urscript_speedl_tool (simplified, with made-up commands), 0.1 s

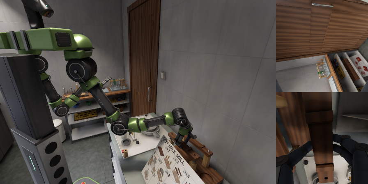R 282 613 658, -4 100 1, -90 -3 -44, 33, tips 0 -24 144, 12 26 147, -12 26 146. L -303 434 1257, 66 33 67, -26 94 -20, 126, tips 0 103 127, 12 -102 129, -12 -102 129. Base. Camera 805, 0 36 93, 100 1 0

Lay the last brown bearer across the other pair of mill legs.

right: speedl(in_tool([-0.011, -0.007, 0.029, 0.00, 0.00, 0.00]), a=5)
right: rq_move(218)
right: set_thumb([0.000, 0.000, 0.000])
right: set_index([0.000, 0.000, 0.000])
right: set_middle([0.000, 0.000, 0.000])
left: speedl(in_tool([0.000, 0.000, 0.000, 0.00, 0.00, 0.00]), a=5)
left: rq_move(0)
left: set_thumb([0.000, 0.000, 0.000])
left: set_index([0.000, 0.000, 0.000])
left: set_middle([0.000, 0.000, 0.000])
set_base([0.000, 0.000, 0.00])
